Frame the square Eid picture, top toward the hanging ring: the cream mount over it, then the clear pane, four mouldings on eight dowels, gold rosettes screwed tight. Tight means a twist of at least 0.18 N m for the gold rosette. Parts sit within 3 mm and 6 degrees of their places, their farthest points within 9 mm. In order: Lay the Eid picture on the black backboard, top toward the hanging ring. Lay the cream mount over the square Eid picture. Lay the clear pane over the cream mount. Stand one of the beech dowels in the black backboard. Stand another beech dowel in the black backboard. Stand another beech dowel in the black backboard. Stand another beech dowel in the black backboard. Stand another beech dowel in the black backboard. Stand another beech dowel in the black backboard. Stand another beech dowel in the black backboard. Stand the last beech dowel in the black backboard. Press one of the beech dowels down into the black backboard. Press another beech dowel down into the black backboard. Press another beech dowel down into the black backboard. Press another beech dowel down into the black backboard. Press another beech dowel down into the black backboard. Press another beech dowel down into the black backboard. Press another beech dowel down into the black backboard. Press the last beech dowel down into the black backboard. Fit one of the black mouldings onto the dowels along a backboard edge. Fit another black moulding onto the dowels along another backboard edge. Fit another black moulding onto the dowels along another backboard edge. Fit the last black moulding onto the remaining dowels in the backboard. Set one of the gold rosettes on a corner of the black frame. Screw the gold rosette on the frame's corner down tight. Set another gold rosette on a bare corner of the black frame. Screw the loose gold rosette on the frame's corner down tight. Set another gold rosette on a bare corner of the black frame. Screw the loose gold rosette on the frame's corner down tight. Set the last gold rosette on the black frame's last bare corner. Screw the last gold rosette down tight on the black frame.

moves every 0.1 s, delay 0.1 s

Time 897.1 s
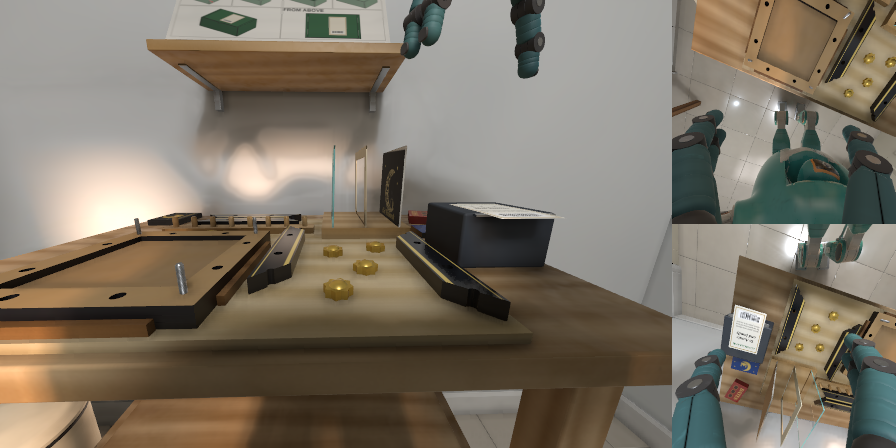C513 R534473313500600500407500462126t500425646i512574647m488574647e603422286 L451465279500600501593500537126t500575645i512426647m488426647e389422242

hold
B500501500
B499504499
B498508497
B497512496
B497515496
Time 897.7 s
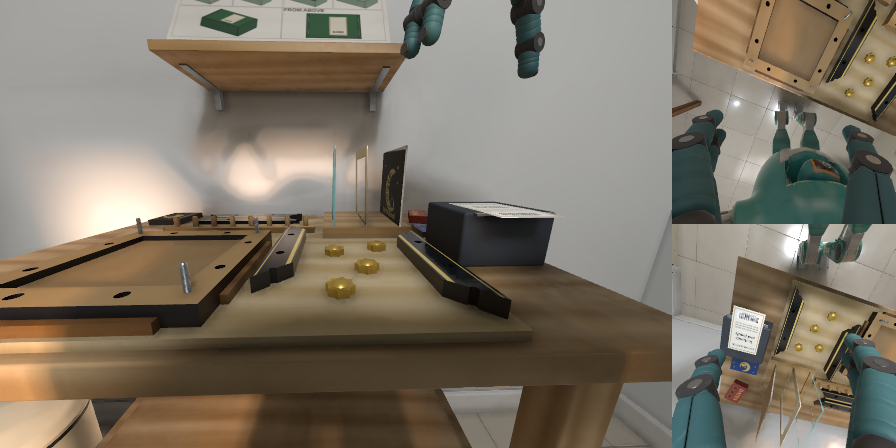C513 R534473313500600500407500462126t500425646i512574647m488574647e603422286 L451465279500600500593500537126t500575645i512426647m488426647e388422242

B496519495
B495522493
B494525492
B494528491
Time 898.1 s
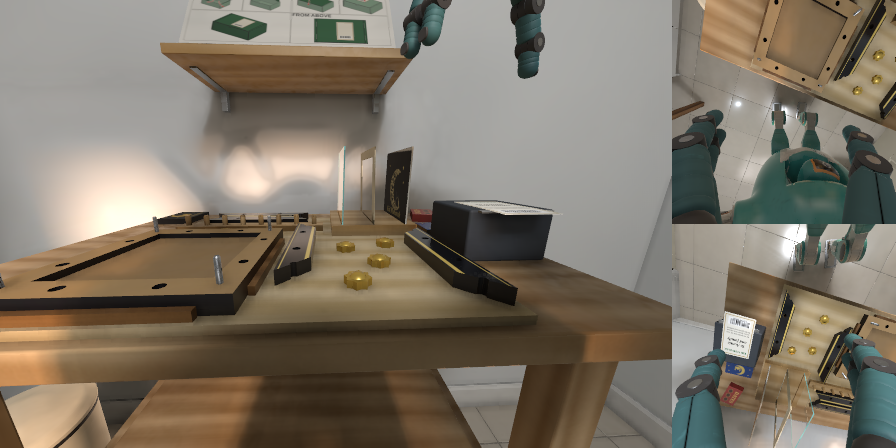C513 R534473313500600500407500462126t500425646i512574647m488574647e603422286 L451465279500600500593500537126t500575645i512426647m488426647e389422242

B493531491
B492533490
B492535489
B492536489
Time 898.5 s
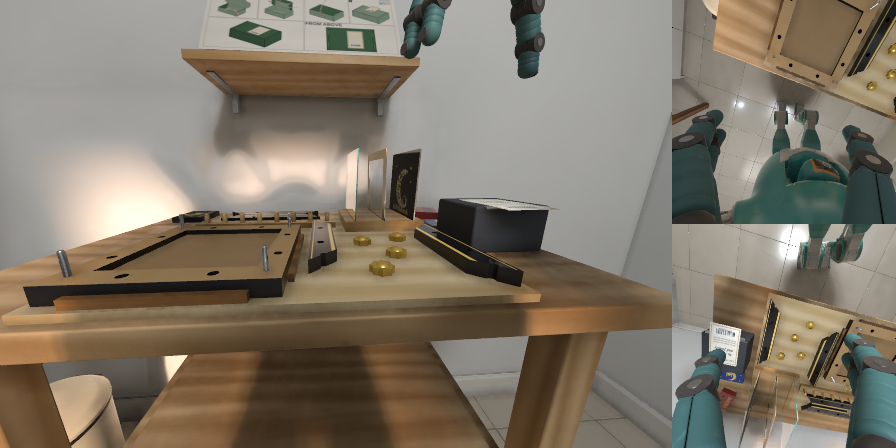C513 R534473313500600500407500462126t500425646i512574647m488574647e603422286 L451465279500600500593500537126t500575645i512426647m488426647e389422242

B492537489
B492538489
B492538488
B492538488
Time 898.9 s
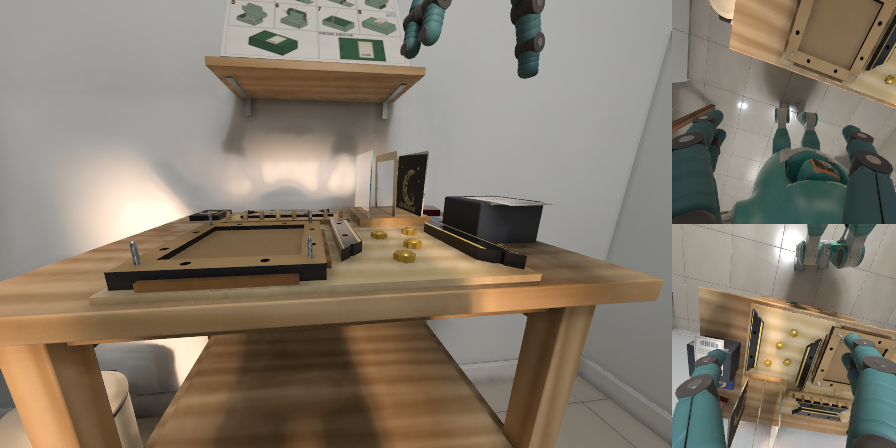C513 R534473313500600500407500462126t500425646i512574647m488574647e603422286 L451465279500600501593500537126t500575645i512426647m488426647e389422242

B492538488
B492537489
B492535489
B492534490
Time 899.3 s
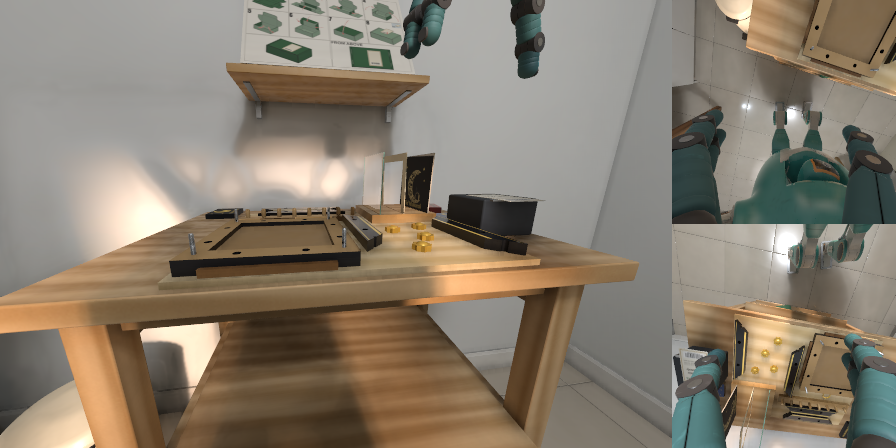C513 R534473313500600500407500462126t500425646i512574647m488574647e603422286 L451465279500600501593500537126t500575645i512426647m488426647e389422242

B492532490
B493530491
B494527492
B495524493
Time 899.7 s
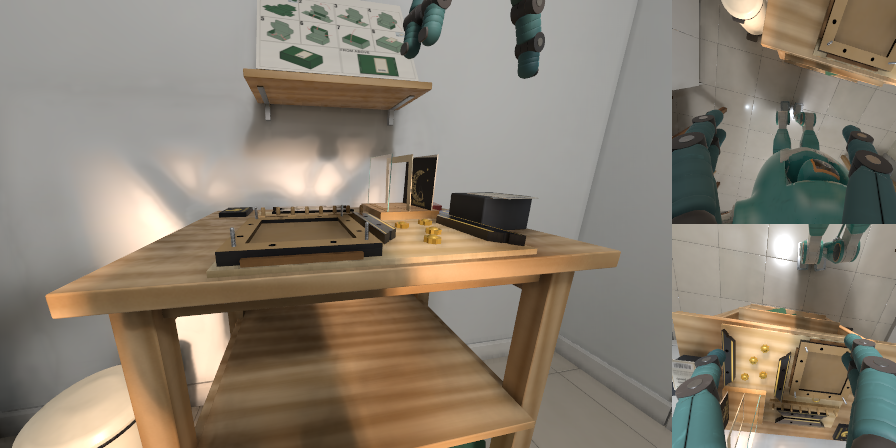C513 R534473313500600500407500462126t500425646i512574647m488574647e603422286 L451465279500600501593500537126t500575645i512426647m488426647e389422242

B496521493
B496517494
B496514496
B497510497
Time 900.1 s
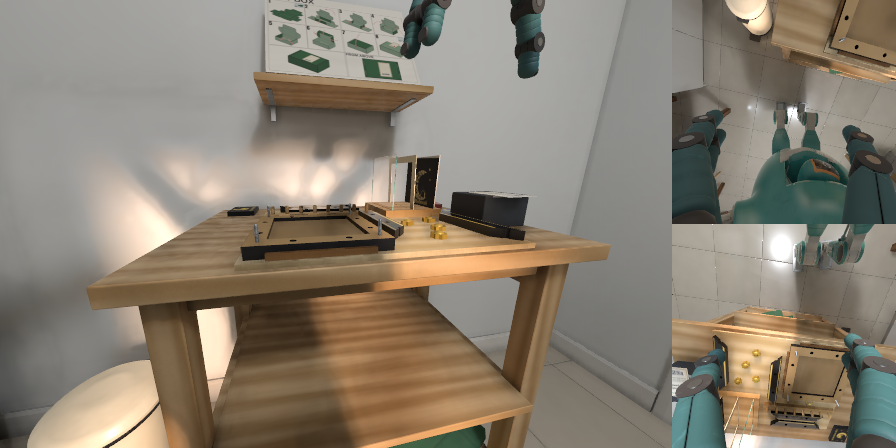C513 R534473313500600500407500462126t500425646i512574647m488574647e603422286 L451465279500600501593500537126t500575645i512426647m488426647e389422242

B499507498
hold
hold
hold
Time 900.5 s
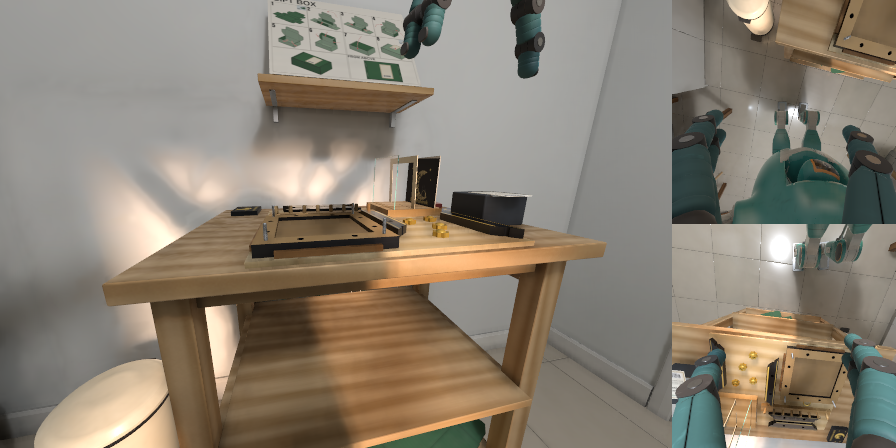C513 R534473313500600500407500462126t500425646i512574647m488574647e603422286 L451465279500600501593500537126t500575645i512426647m488426647e389422242

hold
hold
hold
hold
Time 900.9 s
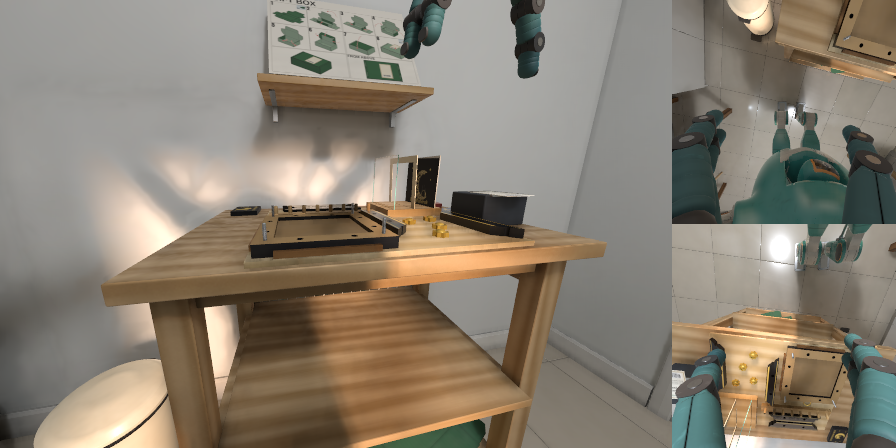C513 R534473313500600500407500462126t500425646i512574647m488574647e603422286 L451465279500600501593500537126t500575645i512426647m488426647e389422242

hold
R497502506502501501500t500507500i500493500m500493500 L493500497
R494504513505502502500t500512500i500488500m500488500 L485500494
R489507522509504503500t500511500i500489500m500489500 L476500491
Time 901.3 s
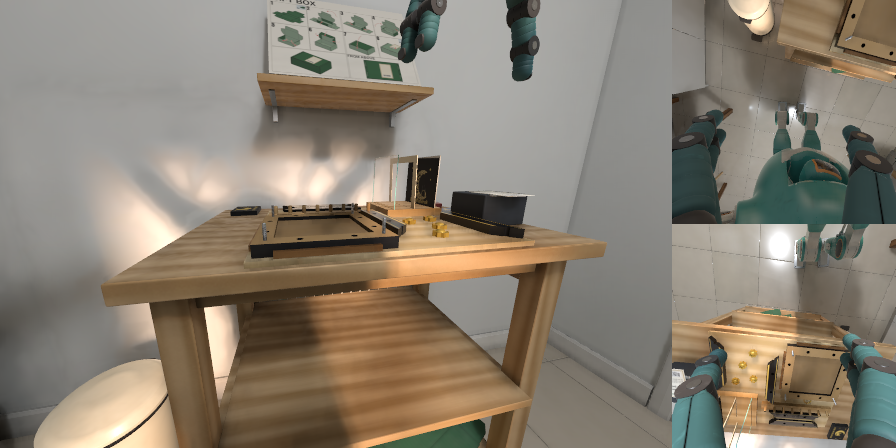C513 R533474315499600502407500463123t500429646i512569647m488569647e603422286 L449465278500600501593500537126t500575645i512426647m488426647e388422241

R485510530513505504500t500509499i500490499m500490499 L469500488
R482513538516506505500t500507500i500489500m500489500 L465499486
R480515542518507505500t500506500i500489500m500489500 L466500486
R481514540517507505500t500506500i500488500m500488500 L473500489e487507475
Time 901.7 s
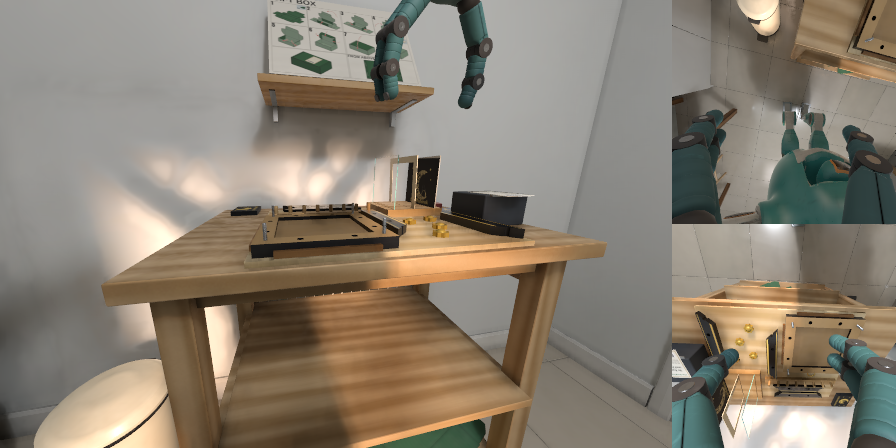C513 R526479330494597522404501471097t500441646i512555647m488555647e599420287 L435465273500600501593500537126t500575645i512426647m488426647e380427232

R483512535514506505500t500507500i500489500m500489500e487497508 L482500493
R488509526511504504500t500507500i500489500m500489500e492503510 L492500497
R492506517508502503500t500508500i500488500m500488500e496503507 L498500500
R496503508504501502500t500508500i500488500m500488500
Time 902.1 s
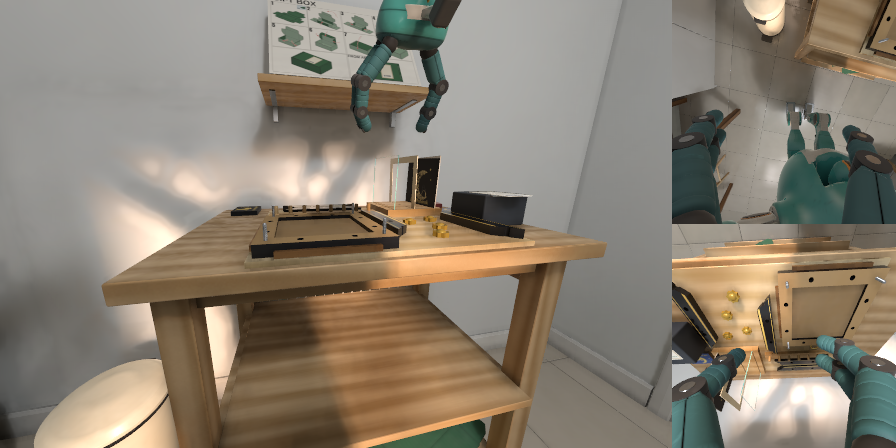C513 R520483343491591541402500478076t500449646i512542647m488542647e593418291 L429466270500600501593500537126t500575645i512426647m488426647e376429224

Rt500509500i500488500m500488500
Rt500509500i500488500m500488500
Rt500509500i500488500m500488500 L500500500
Rt500512500i500494500m500494500
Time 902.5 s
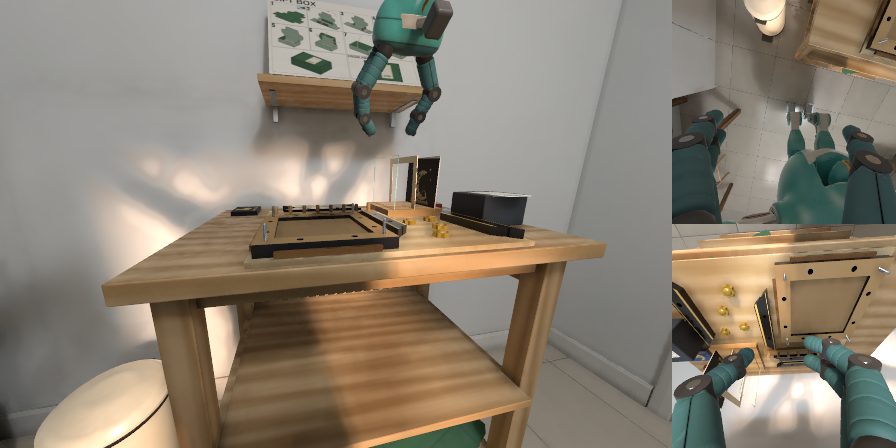C513 R519484344490590543402500479051t500459646i512528647m488528647e593419291 L429466270499600501593500537126t500575645i512426647m488426647e376429224

Rt500512500i500494500m500494500
Rt500512500
Rt500504499i500496499m500496499
Rt500515495i500487496m500487496
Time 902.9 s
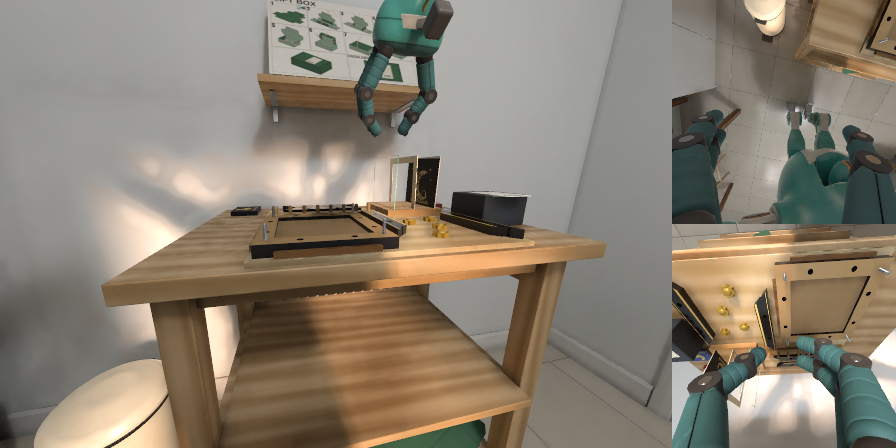C513 R519484344490590543402500479031t500473646i512521647m488521647e593419291 L429466270499600501593500537126t500575645i512426647m488426647e376429224

Rt500504500i500499500m500499500
Rt500513496i500492497m500492497
R502500502501499501500t500498502i500506502m500506502
R504500504501497502500
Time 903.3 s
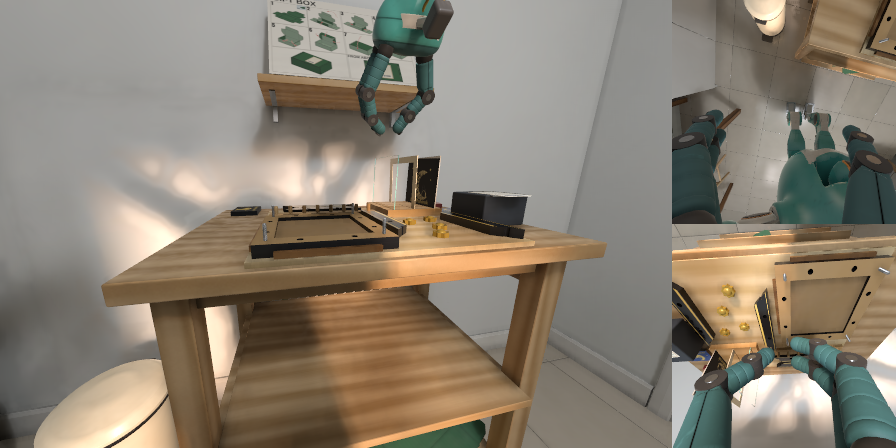C513 R519484345490590543402500479014t500483643i512514645m488514645e593419291 L429466270499600501593500537126t500575645i512426647m488426647e376429224

R506500505502495502500i500506502m500506502e515514503
R507500507503494503500e519519504
R510501509503494505500e524523502
R512501510504493505500e527528501
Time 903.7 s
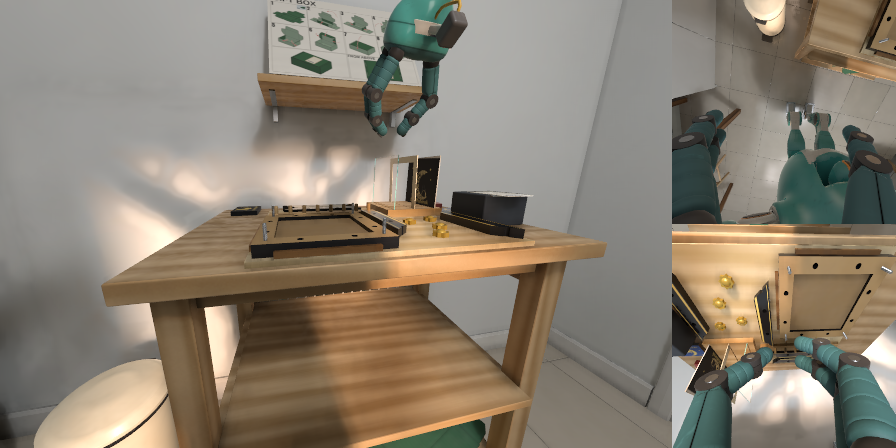C513 R522484347483588545404496471024t500479645i512520647m488520647e599424292 L429465270500600501593500537126t500575645i512426647m488426647e376429224

R515501511506492505500
R518500512508492506500
R521500513509493506500
R524501513510494505500
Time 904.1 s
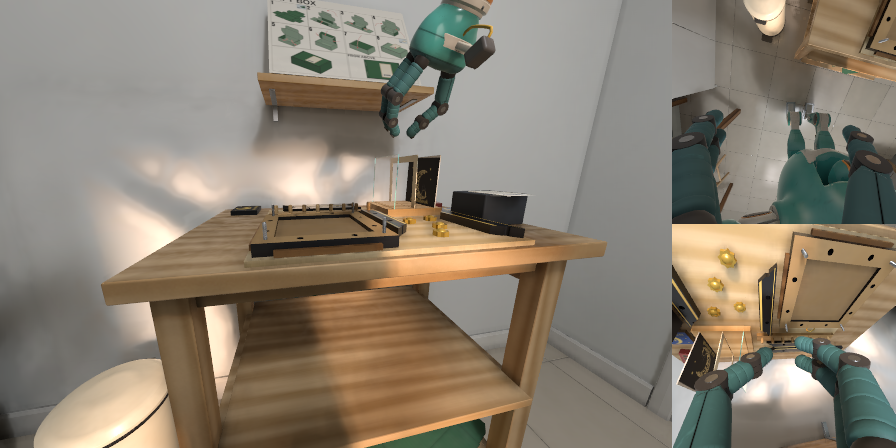C513 R528484352470581550409491459024t500479645i512520647m488520647e612438292 L429465271500600501593500537126t500575645i512426647m488426647e376429224

R526502513510495505500e528544488
R528502512511497504500e525542484
R530502510511499503500
R529502508511500503500
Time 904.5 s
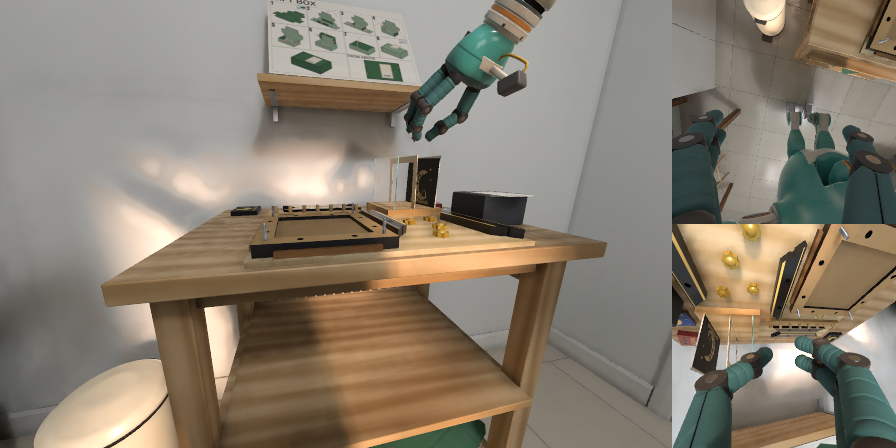C513 R540484358461570560412492452024t500479645i512520647m488520647e624457286 L429465271500600501593500537126t500575645i512426647m488426647e376429224

R529502507510500502500
R528504506509501501500
R525504504508502500500
R520503503506502500500
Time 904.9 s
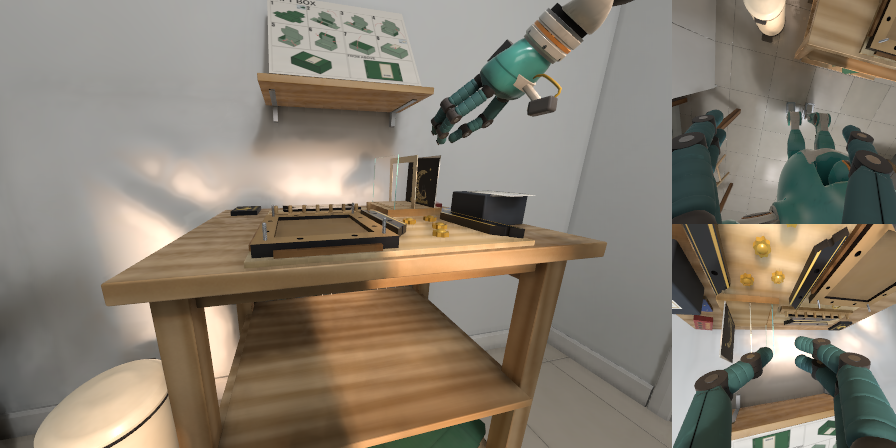C513 R552485361460559570412497452024t500479645i512520647m488520647e631474278 L429465270500600501593500537126t500575645i512426647m488426647e376429224

R516502502505502500500
R511502501
R505501500501501499500
hold
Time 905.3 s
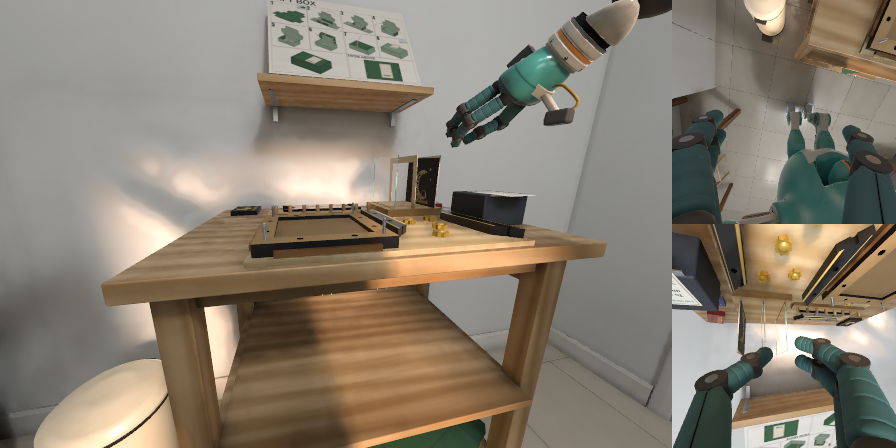C513 R558486362462555574411500454024t500479645i512520647m488520647e632482273 L429465270500600501593500537126t500575645i512426647m488426647e376429224

R499500500500500500500
hold
hold
R504505506504502501500
R509511513509505503500
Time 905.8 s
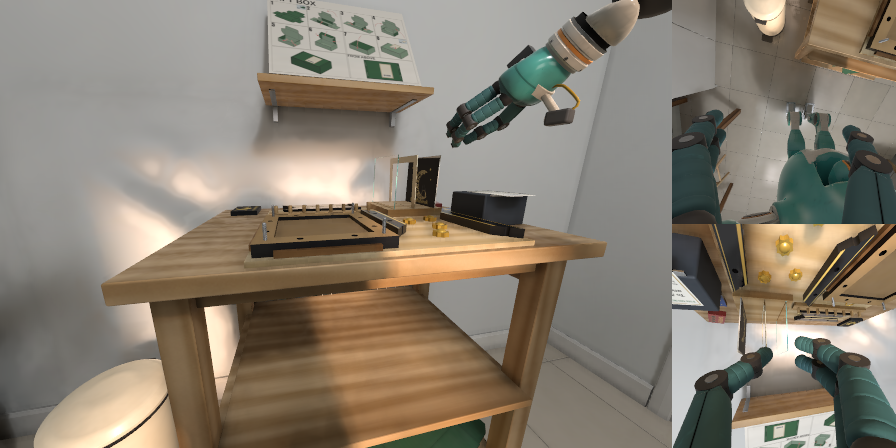C513 R558486362462555574411500454024t500479645i512520647m488520647e633482273 L429465270499600501593500537126t500575645i512426647m488426647e376429224

R516519521515509505500
R521525529520512507500e493551485
R524529535523514508500e480572488
R522529538524514508500e465582493
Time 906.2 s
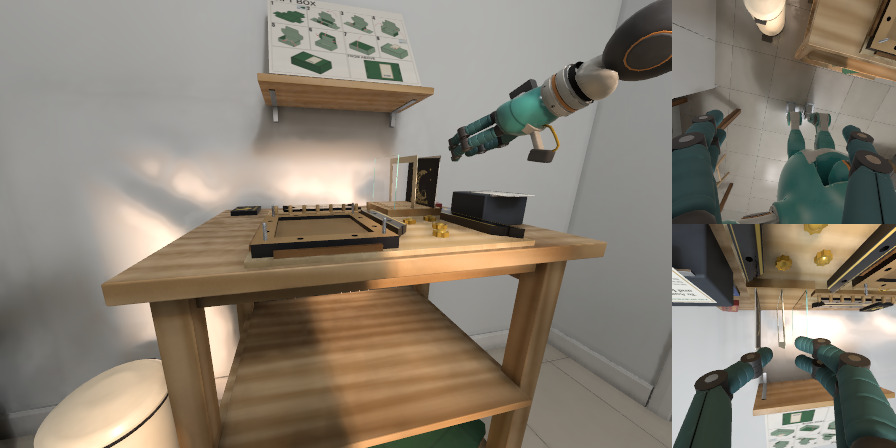C513 R565493371469536588406502466024t500479645i512520647m488520647e632496268 L429465270499600501593500537126t500575645i512426647m488426647e376429224

R511523536518509506500e462565503
R501515532512504503500e468540512
R498508526507502502500
R497506520504501501500
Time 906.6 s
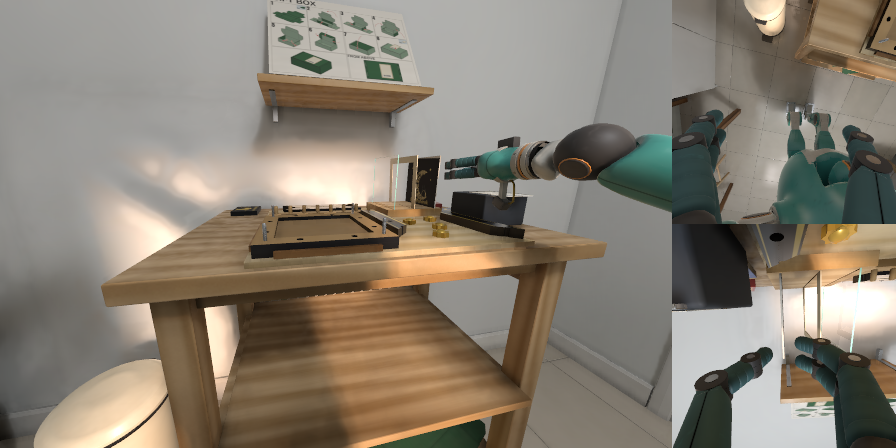C513 R570502386479508597402501479024t500479645i512520647m488520647e618522269 L429465270499600501593500537126t500575645i512426647m488426647e376429224

R498502511
hold
hold
hold
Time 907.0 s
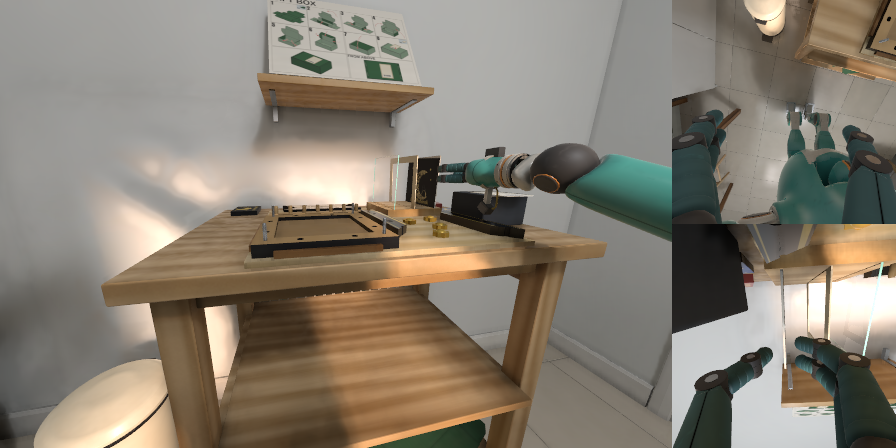C513 R569503392480504598402501480024t500479645i512520647m488520647e614525272 L429465270499600501593500537126t500575645i512426647m488426647e376429224

hold
R499500507t500504500i500496500m500496500
R497500514t500505500i500495500m500495500
R496500520t500505500
R496500523t500508497i500493498m500493498
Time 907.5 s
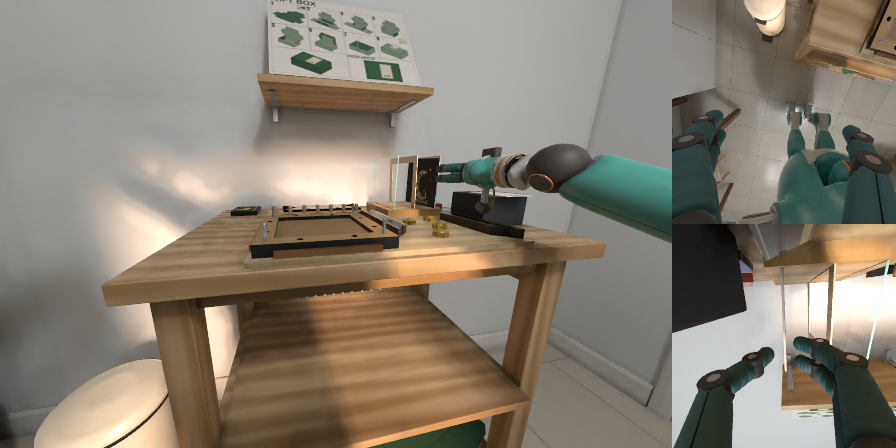C513 R569503395480504598402501480019t500482645i512517647m488517647e613524275 L429465270499600501593500537126t500575645i512426647m488426647e376429224

R495500521t500501500i500499500m500499500
R496500517
R498500509
hold
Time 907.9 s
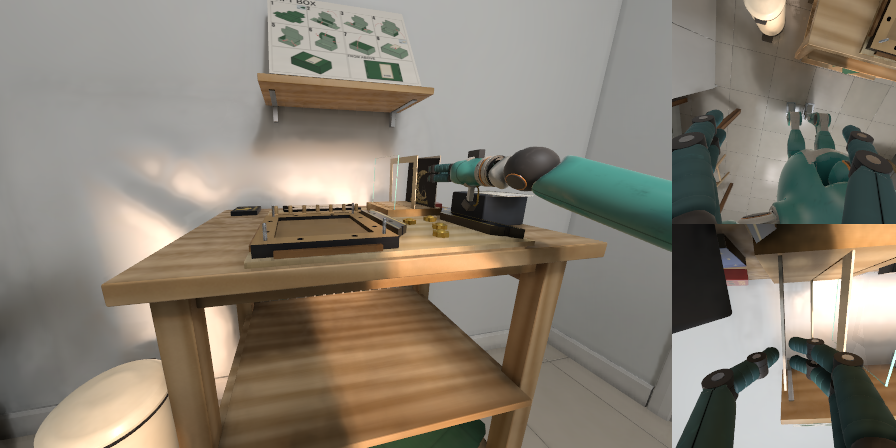C513 R567503404480504598402501480011t500485645i512514646m488514646e610523282 L429465270499600501593500537126t500575645i512426647m488426647e376429224

hold
Rt500504500i500496500m500496500
Ri500495500m500495500
Rt500505500i500495500m500495500
Rt500505500i500495500m500495500
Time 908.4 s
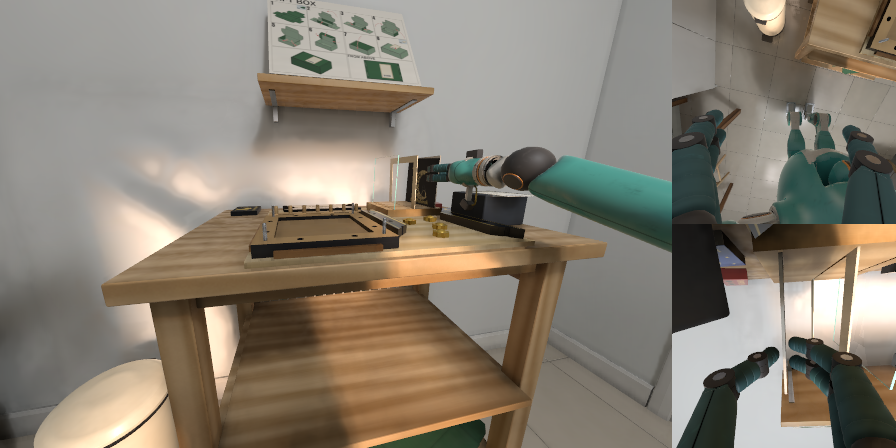C513 R567503404480504598402501480008t500487645i512512647m488512647e610523283 L429465270499600501593500537126t500575645i512426647m488426647e376429224

Rt500504500i500495500m500495500
Rt500505500i500495500m500495500
Rt500506497i500495498m500495498
Rt500520488i500484491m500485491
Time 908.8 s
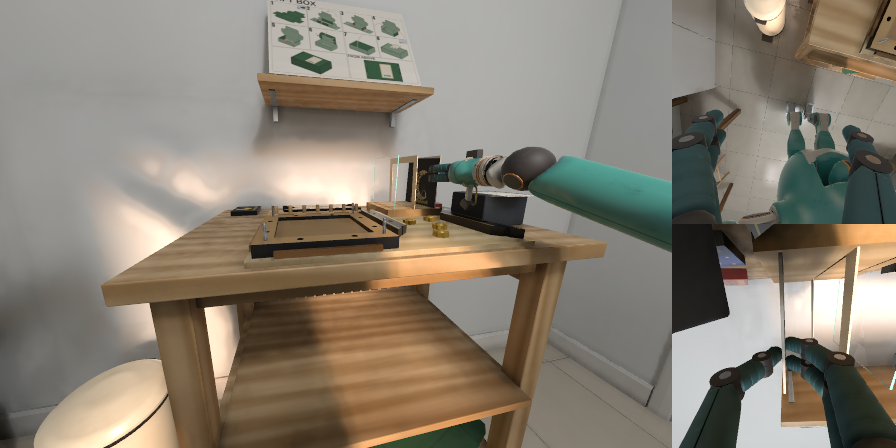C513 R567503404480504598402501480000t500490646i512508647m488508647e610523283 L429465270499600501593500537126t500575645i512426647m488426647e376429224

Rt500531478i500475485m500475485
Rt500533475i500473483m500474483
R500499500t500533476m500473484
R500492500t500532477i500473484
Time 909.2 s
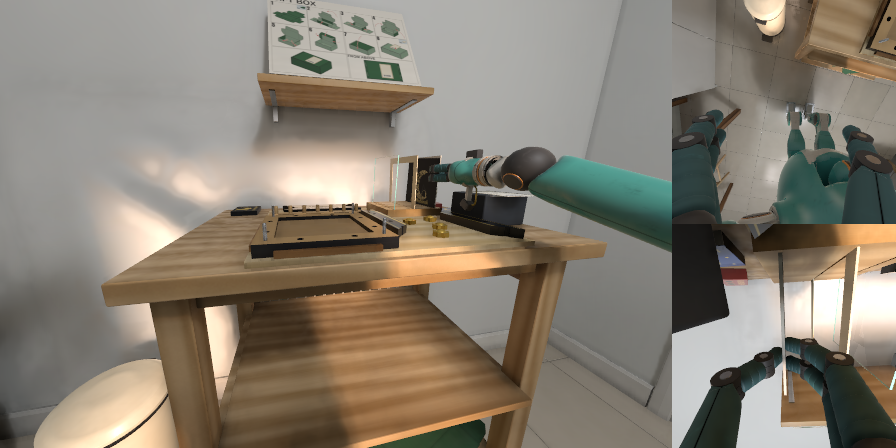C513 R567503404480504598402501479000t500493644i512507646m488506646e610523283 L429465270499600501593500537126t500575645i512426647m488426647e376429224

R500482499501501501500
R500471494501500501500
R500462488501499501500
R500455477502498502500
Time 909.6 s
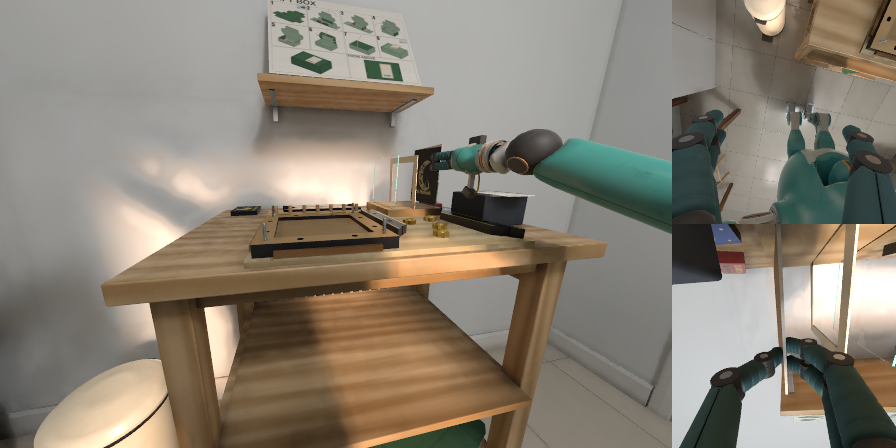C513 R567494403479503598402501479000t500493644i512507646m488506646e611520284 L429465270499600501593500537126t500575645i512426647m488426647e376429224

R500451468503497502500e518482491
R500448464503497502500e518481490
R499447464503497503500e517479491
R498449465502496504500e515478493
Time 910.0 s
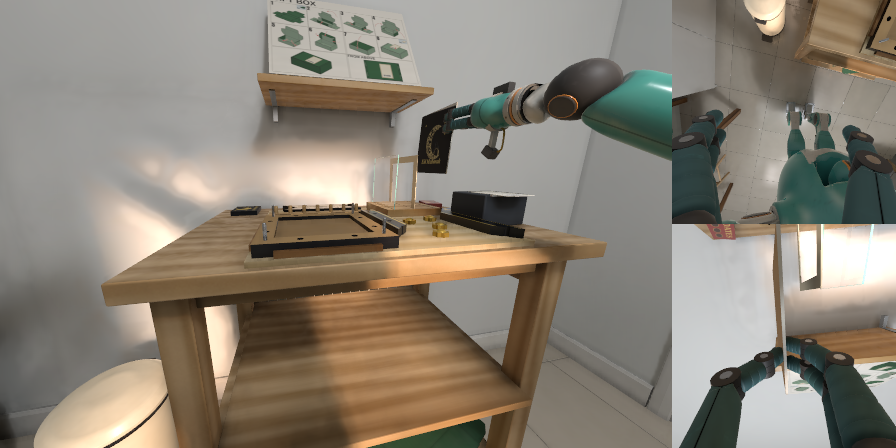C513 R567472389476499597403498476000t500493644i512507646m488506646e619511281 L429465270500600501593500537126t500575645i512426647m488426647e376429224

R497454468500496506500
R491469477494495513500
R485486487487493520500
R482501498483492524500
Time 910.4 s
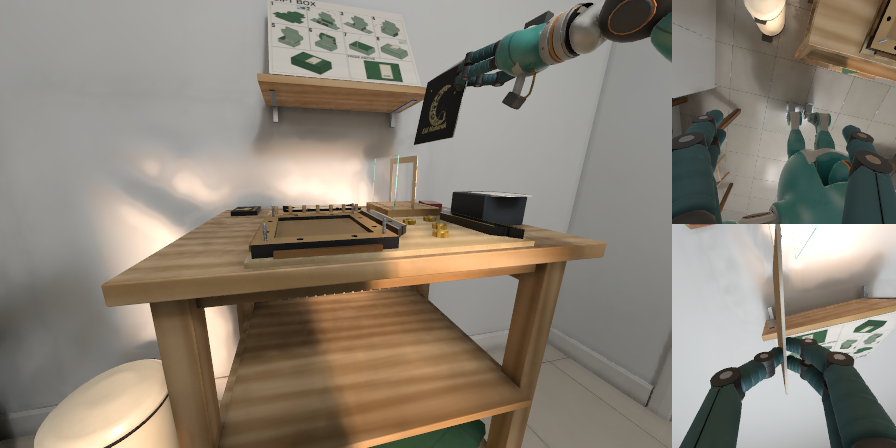C513 R564456377469500595406482470000t500493644i512507646m488507646e624502280 L429465270500600501593500537126t500575645i512426647m488426647e376429224

R482511505482492525500
R481517508481492525500
R481520509481492524500
R480520509481492524500
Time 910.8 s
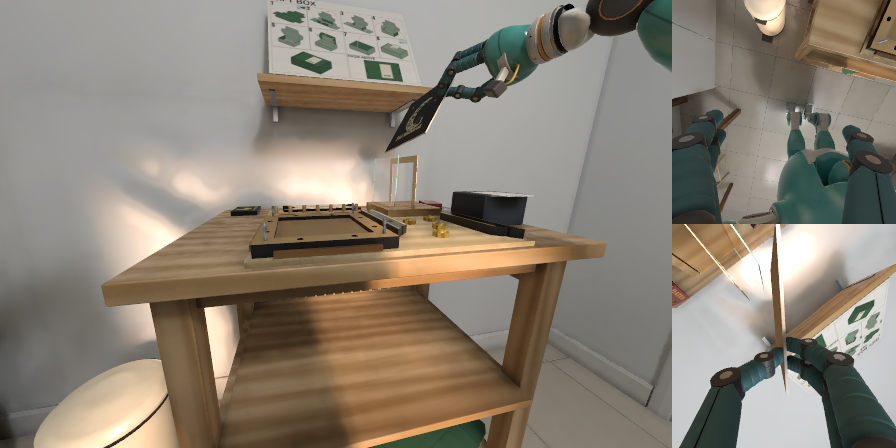C513 R555461379456512589425441471000t500494644i512507646m488507646e621502286 L429465270499600501593500537126t500575645i512426647m488426647e376429224

R479520508480491524500
R477521507480488522500
R475523505480486521500e485513511
R473524502480484518500e483515512
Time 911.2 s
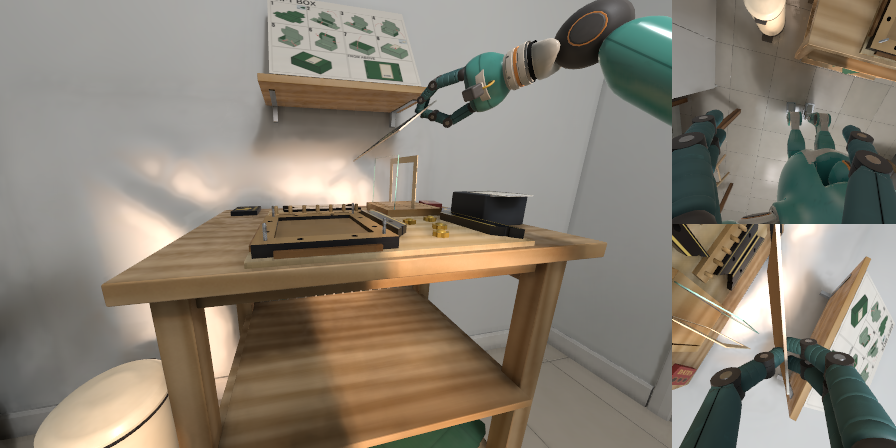C513 R545471382437519576454412485000t500494644i512507646m488507646e616506290 L429465270499600501593500537126t500575645i512426647m488426647e376429224

R470525498482480515500
R467525493485476511500
R464525490488473507500
R463524486491470503500t500531479i500472483m500472483
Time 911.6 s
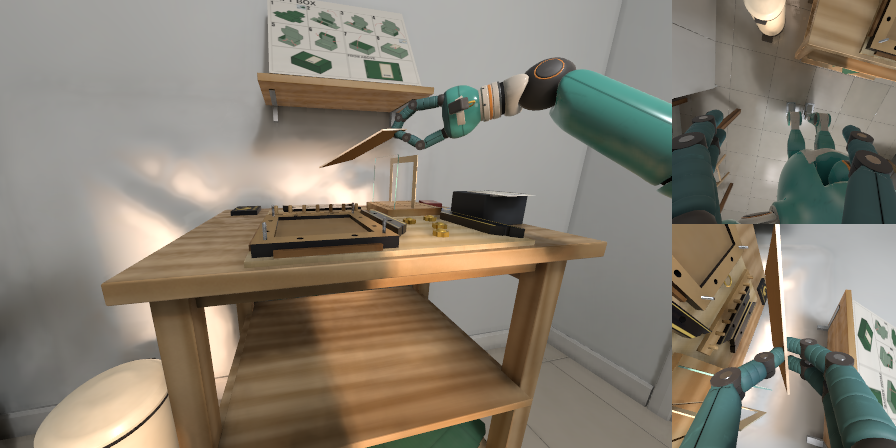C513 R531482380414521546475403499000t500494644i512507646m488507646e608511296 L429465271499600501593500537126t500575645i512426647m488426647e376429224

R463523483494468501500
R463522483495469499500
R465520484496471499500
R473515487498477499500
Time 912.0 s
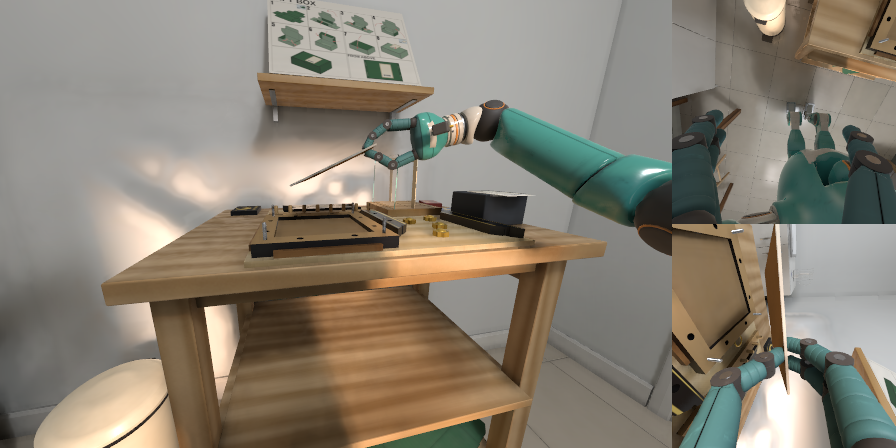C513 R514492372403523501477403498000t500494644i512507646m488507646e594513307 L429465271499600501593500537126t500575645i512426647m488426647e376429224

R481511490499484499500
R491506495499492499500
hold
R500500500
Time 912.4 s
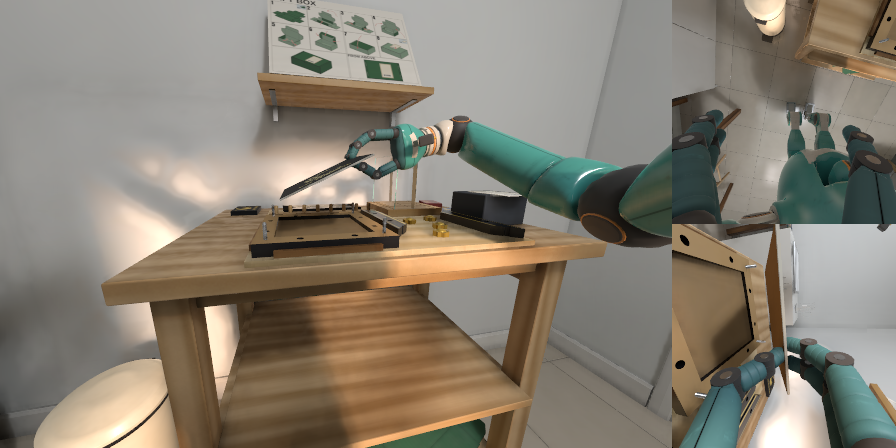C513 R508496368405524480477403495000t500494644i512507646m488507646e584511313 L429465271499600501593500537126t500575645i512426647m488426647e376429224

R500500500500500500500
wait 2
R500508502502499498500
R500517503505498495500
R500525503506499492500
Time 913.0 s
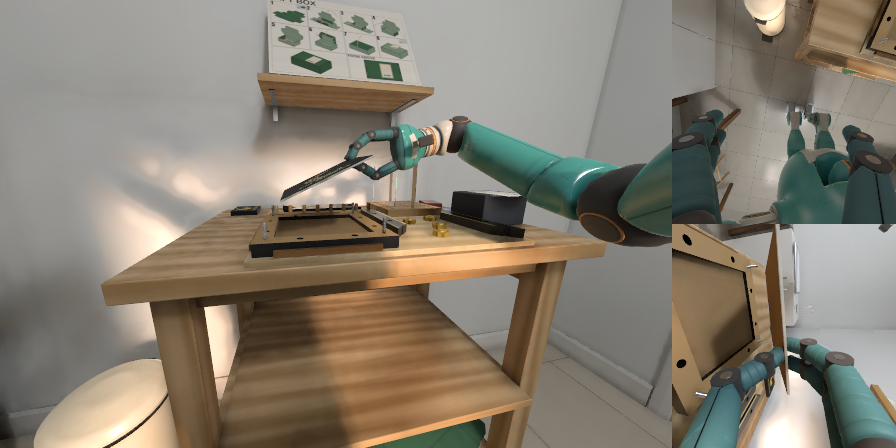C513 R508498368405525480476403493000t500494644i512507646m488507646e584511314 L429465271499600501593500537126t500575645i512426647m488426647e376429224

R500528502505499490500
R500526501503499490500
R500520500502500491500
R500512496
